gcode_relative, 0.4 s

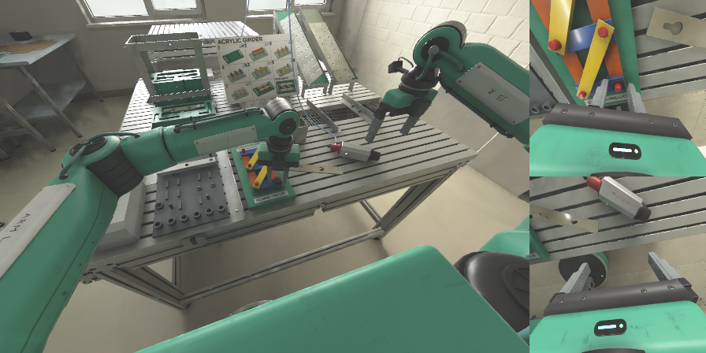R 449 -491 181, 0 -1 -100, 0 -100 1, 110. L 490 -179 52, -1 0 -100, -38 -92 1, 35. Camera 130 -27 484, 65 -20 -74, -30 -95 0

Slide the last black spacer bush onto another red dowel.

T2 G91 G1 X0.9 Y13.0 Z23.8 A-0.3 B0.3 C-1.8 S35.3
